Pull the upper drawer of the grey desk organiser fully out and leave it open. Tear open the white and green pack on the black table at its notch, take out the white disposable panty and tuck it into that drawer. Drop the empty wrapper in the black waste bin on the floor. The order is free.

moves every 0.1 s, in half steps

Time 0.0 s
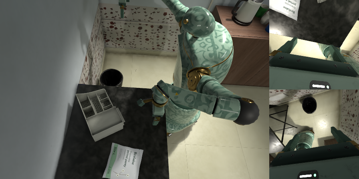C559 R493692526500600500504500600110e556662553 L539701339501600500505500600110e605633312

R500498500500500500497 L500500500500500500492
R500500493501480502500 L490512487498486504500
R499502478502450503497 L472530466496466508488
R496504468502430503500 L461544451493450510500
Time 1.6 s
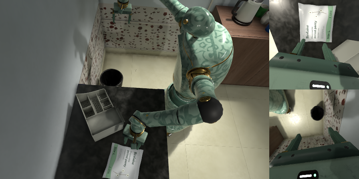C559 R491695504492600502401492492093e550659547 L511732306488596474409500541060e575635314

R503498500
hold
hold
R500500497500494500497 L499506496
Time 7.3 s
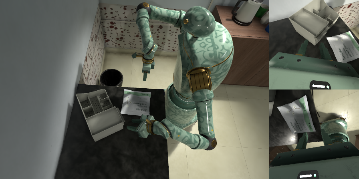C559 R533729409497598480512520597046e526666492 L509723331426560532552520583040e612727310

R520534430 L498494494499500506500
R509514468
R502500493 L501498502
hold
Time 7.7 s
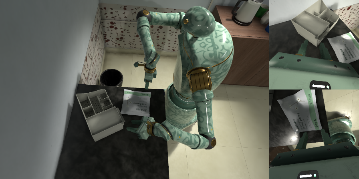C559 R535734400497598480512521597046e526669482 L508723331425558532552522583040e612728311

hold
R500500500
R498502501
R488518501
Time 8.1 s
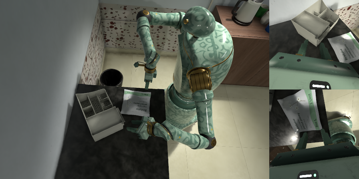C559 R535734399497598479512521597046e526669482 L508723330425558532552522583040e612728311

R477540502
R468554501
R467554502500498500500
R468554501
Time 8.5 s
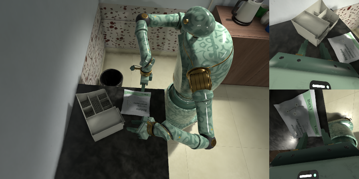C559 R529744400497598479512521597046e526675482 L508723330425558531552522583040e612728311

R468554501
R468554501
R471550501
R483542500
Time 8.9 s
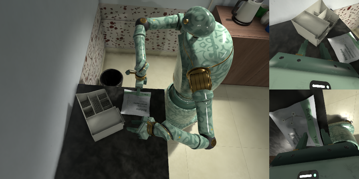C559 R522755400498598479511521597046e525683482 L508723330425558531552522583040e612728311

R496534501500498500492
R501520504
R500508507498500501492
R500504510
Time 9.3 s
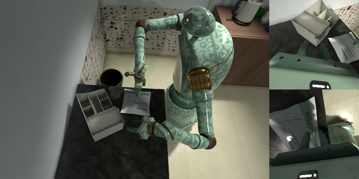C559 R522759400498598479510521597030e525685482 L509723330425558532552522583040e612728311

R503504510497500500490
R502504513496500501490
R502504513494502499494 L500498500
R502504513494502499500
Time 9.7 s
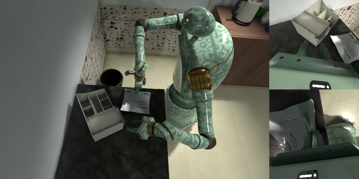C559 R522760402497597476510524597014e525686486 L508723330425558532552522583040e612728311

R503504510493500500495
R502504513491500502500
R501504512490500500500
R501506512488500501495
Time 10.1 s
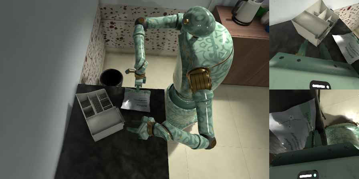C559 R522760404496595468510532594005e525688491 L508723330425558532552522583040e612728311

R502506513488502501500
R503506510493502500500
R502506509
hold
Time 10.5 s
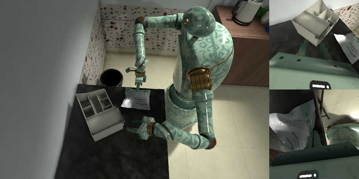C559 R522760405495592462510539592002e525690496 L508723330425558532552522583040e612728311

hold
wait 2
R500470507
R500436507502500499500
R498412497496502501500
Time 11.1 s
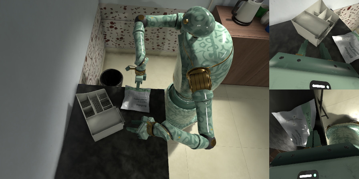C559 R522754406495593463510538592002e525686497 L508723331425558532552522583040e612728311

R494412492491504502500
R485412486482510506500
R478412481474514509500 L502500506502502503500
R472412476468516511500 L514498529505506516500
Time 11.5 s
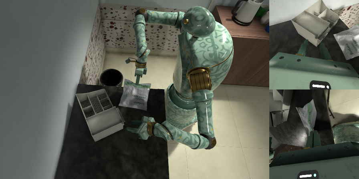C559 R520738404491589455514546588002e525679501 L508723330425558532552522583040e612728312

R470414473466518511500 L528498551507512532500
R470414473464520512500 L537498563508514541500
R469414475462520513500 L538496564511514544500e539582623
R469412475462520513500 L538496564511516544500e534568627
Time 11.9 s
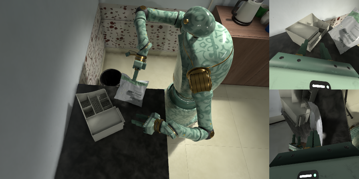C559 R513717397475572435520570569002e526678506 L515722342416534542552531580040e621744331

R468412477462520513500 L538496564509516543500e530552625
R469412475464520515500 L539496563509514543500e525536621
R469412475464520515500 L537496557509514538500e521526609
R469412478464520512500 L523496538506510525500
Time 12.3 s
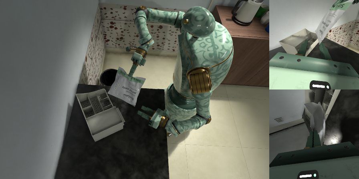C559 R506699392459550424520587545002e526680507 L524722354415505552549541577040e627753357

R471420481467518512500 L510498517
R480448487479512508500
R492478493491504504500 L501500502500502500500
hold
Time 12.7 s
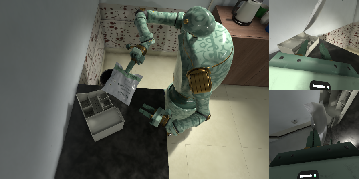C559 R502687390450535421519594529002e525682505 L525721356416500553549542577040e627753360

R502500499498500501500
hold
hold
hold
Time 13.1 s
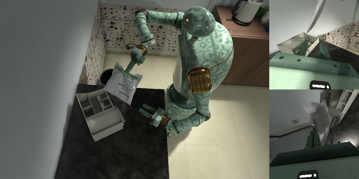C559 R502687389450534421518594529002e525682505 L525721356416500554549542576040e627753360

L479488498490500507497
L456478498478500514496
L445474496473500517500
L446476498475500516500
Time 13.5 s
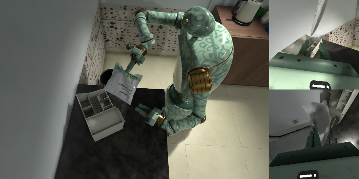C559 R502687389450534421518594529002e525682505 L517718356416500554545555570036e618755356

R501498502 L450480507483500510500
L454488515489500506500e446510498
L457494522
L459498525
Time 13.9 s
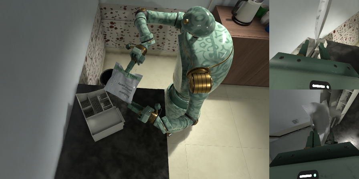C559 R502687389450534421518594529002e525682505 L508715358416500554542563565036e607757354

L475500516
hold
hold
L503498500500498500464
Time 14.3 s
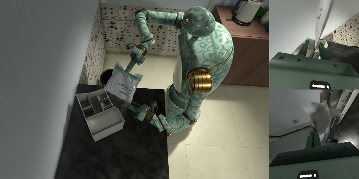C559 R502687389450534421518594529002e525682505 L504716361416500554542563565036e604758355

hold
hold
hold
hold
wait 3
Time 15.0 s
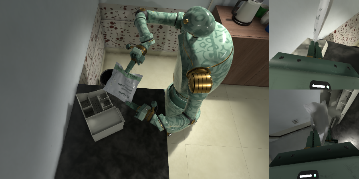C559 R502687389450534421518594529002e525682505 L504715361415500553541563565002e604758356

R509508506502494499500 L502506499492498503500
R517516510503486498500 L502512499486496508500
R521520514503482498500 L503514498483494510500
R522520513503482498500 L502514493481494512500
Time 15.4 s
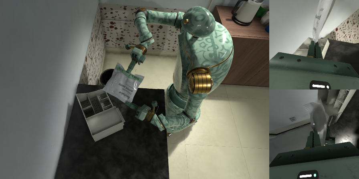C559 R505690391456536418517593532002e526683508 L504717360414500551536570561002e605758359

R522520513504484499500 L502516489480494510500
R522518513504484499500 L502516486482494509500
R524516515503482498500 L502514483482492509500e502504519
R524516515505482496500 L502510483482492509500e499504518
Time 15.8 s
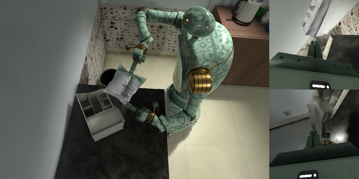C559 R508694393465539415514592536002e527685513 L505720358413500549529579553002e606759362

R522518513505482496500 L501506482482494509500e500502513
R522520513504482499500 L503504480482494509500
R522520513504482499500 L503504478482494509500
R522520513504484499500 L503502478482494509500
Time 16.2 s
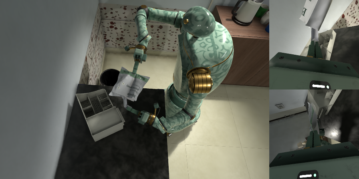C559 R513699396478542412510591541002e528684517 L505722354410500544521588542002e606759364

R522520513504484499500 L503498478482494509500
R522518513504482499500 L505496476482494509500
R522518513506482498500 L505492476482494509500
R521520512506484498500 L504492475483492508500
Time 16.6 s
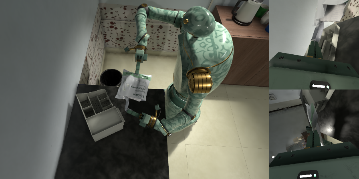C559 R517703399488545412506589545002e529683520 L505721350409500541514594532002e606759363

R521520512506484501500 L504488475483492508500
R522520513506482501500 L504488475482494506500e492502496
R522518513504482499500 L505498476486494505500e494502502
R522520513504482499500 L506510481492494503500
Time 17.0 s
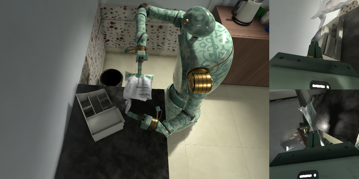C559 R522707401498549413500587549002e530684522 L506719344407500537508598520002e605759362

R521520514506484501500 L504518482497492502500
R521518514506484501500 L502520483498492501500
R522520513504484499500 L502522483500494500500
R521518512504484499500 L502522483502494499500
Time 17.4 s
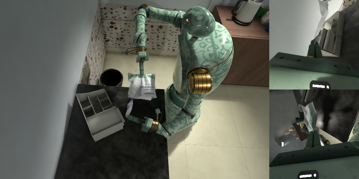C559 R526712404510552415494586551002e530687523 L507724340405500532506598518002e606759365

R513510508503488500500 L502514489
R507502502
R503500500
hold
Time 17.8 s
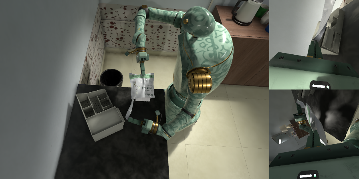C559 R528714405514553416491585552002e531688523 L507726339405500530506598519002e606759366

hold
hold
L500498500
L500496500
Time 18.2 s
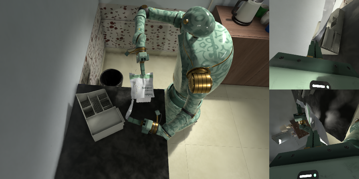C559 R528714405514553416491585552002e531688523 L507726339405500530506598519002e606759366

hold
hold
hold
hold
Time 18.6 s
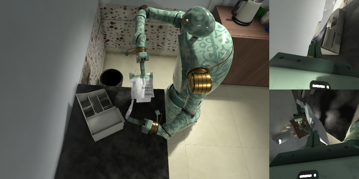C559 R528714405514553416491585552002e531688523 L507725339405500530506598519002e606759366

hold
hold
hold
hold
hold
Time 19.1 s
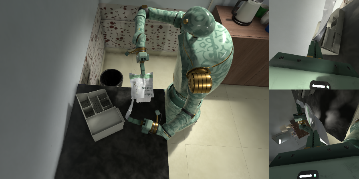C559 R528714405514553416491585552002e531688523 L507725339405500530506598519002e606759366

R501498484512500503500 L518498504
R502496469524500505500 L537498510
R503496460529500506500 L546498511e537496523
R503498460529502506500 L541500512498500501516
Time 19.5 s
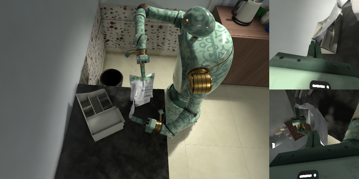C559 R528713400513564424489577563002e527679514 L513725340405500530506598519002e612759368

R500498463528502504500 L523500508
R501496462528500504500 L510498503500502500520
R501496462529500506500
R501494462529500506500 L502498496
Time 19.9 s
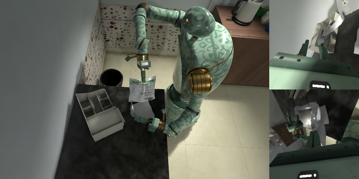C559 R528713393511577437488564576002e526668498 L516725341405500530506598518036e615758370

R500494463528500507500 L503486478
R499496466526500505500 L506472458
R500498477517500502500 L506464448
R501494494 L507462445
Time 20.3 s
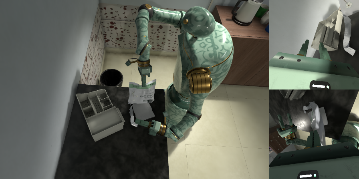C559 R528712385508588453486548587002e528660483 L516722336405500531506598518036e615757360

R498476517501500502500 L507462445500498500500e494488442
R497456532 L507466450
R496446538503500500500 L505478469
R494446539504500499500 L502490489
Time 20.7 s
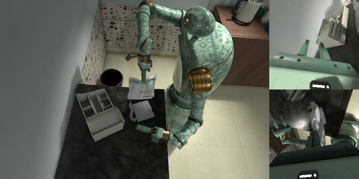C559 R527705390507589455485546588002e529656488 L517714325405500530506598518036e614755349

R493446538506500501500
R494446539
R494446539504500502500
R495450536
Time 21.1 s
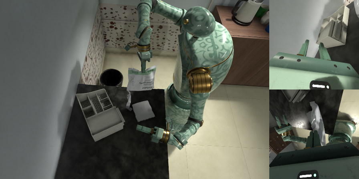C559 R526695397507590457485544589002e532649494 L517714324405500530506598519036e614755349

R497468522
R499488508502498499500
hold
R502500499
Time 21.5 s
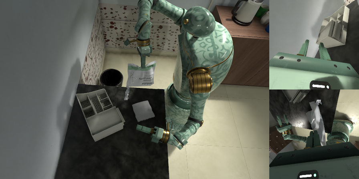C559 R525690401507590458485543589002e532647496 L517714324405500530506598519036e614755349

hold
hold
hold
hold
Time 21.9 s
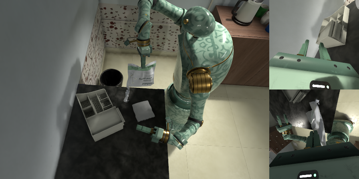C559 R525690401507591458485542589002e532647496 L517714324405500530506598519036e614755349

hold
hold
hold
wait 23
R502516556507510490500
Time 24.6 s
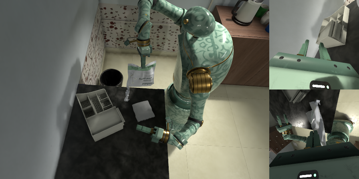C559 R525690401507591458485542589002e532647496 L517714324405500530506598519036e614755349

R505532611516520481500
R504538639516526475500e513510608
R507538640518526474500
R509538636520524473500 L502500499
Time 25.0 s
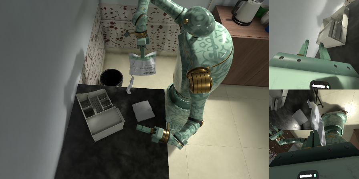C559 R527698430516593466509533594002e535650516 L517714325405500530506598519036e614755349

R507540637521524474500 L500500500500500497500
R508540638521524474500 L496508508502498479500
R507538637519524476500 L491514514503496460500
R495536628518522481500 L490516517503494450500
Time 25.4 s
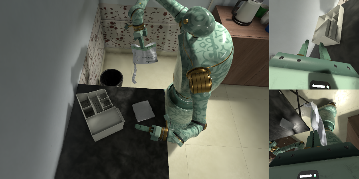C559 R528706458527593474530518594002e542655536 L516716327406518529524595520036e617752343

R478536618518518491500e543506558 L490516517503496448500e514442402
R454536602518512507500e535498541 L492516516502496446500e504432395
R430534587517506522500e525500526 L495516516503494448503
R407536572516502538500e514502515 L500518523503494448500
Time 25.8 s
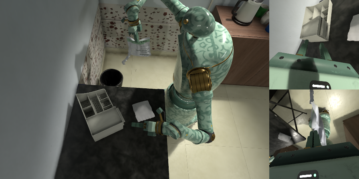C559 R517713478518597482536510593002e550657545 L514720331418551526557579523039e618738322

R393540560513500548500e510504510 L505520526503496448505
R397552549511506544500 L514522532503496448500
R411570544507518537500 L519526538503494448507
R431590541502530526500 L526528545503494448500
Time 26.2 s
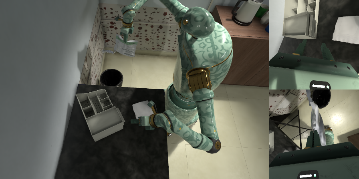C559 R497726488490599489540514591002e550660548 L517726338442578525581552527051e612717304

R451608539498540517500 L535530551505496449510
R462620536496548511500 L542534556505496449500
R466628535493552508500 L544536559505496449509
R471630534492554506500 L545536561505496449500
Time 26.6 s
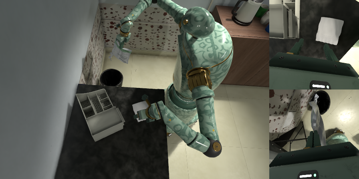C559 R489751495481598490567520572002e549674550 L526734350473593525593518531070e601698296

R472632536494554505500 L543532555503496453500
R472630536494554505500 L529520536502498469500
R472630536492554506500 L511506514
R473630535492554506500 L502498503503500498500
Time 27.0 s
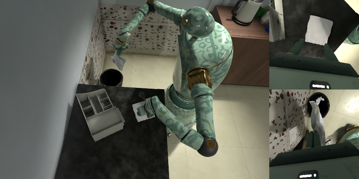C559 R483775502476597493586524544002e546690548 L531737356491596525595500532070e591687295

R473630535492554506500 L500498500
R472630536494554505500
R473620535495550506500
R484576522496532505500
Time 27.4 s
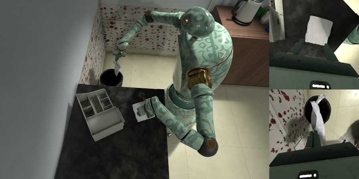C559 R477802509472596498596528508002e545708540 L531737356491596526595500532070e591687295

R494530509
hold
hold
R500500500500502500500
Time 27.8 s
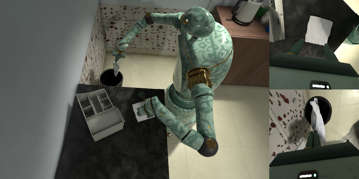C559 R477806510471596499596529503002e545710538 L531737356491596526595500532070e591687295

hold
hold
hold
hold
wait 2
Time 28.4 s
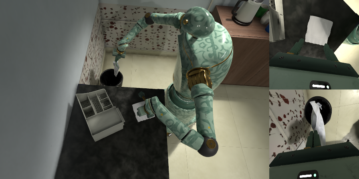C559 R477806510471596499596529502002e545711538 L531737356491596526595500532070e591687295

hold
hold
hold
hold
